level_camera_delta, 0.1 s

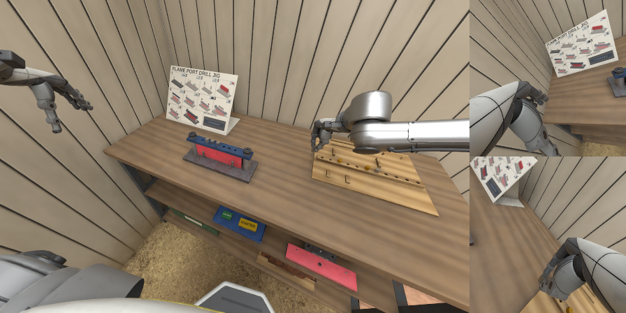R 308 388 459, 0 100 0, -2 0 100, 3, tips 16 37 134, 17 63 135, 7 48 68, -11 46 60. L -459 227 401, 0 100 0, 12 0 -99, 104, tips 9 10 133, 25 -112 135, 6 -113 135, -11 -113 131. Base. Camera 511, 0 69 72, 100 0 0

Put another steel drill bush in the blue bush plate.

R442493504500496501498t501509497i501490497m500500500r500500500 L500500500 B500500500
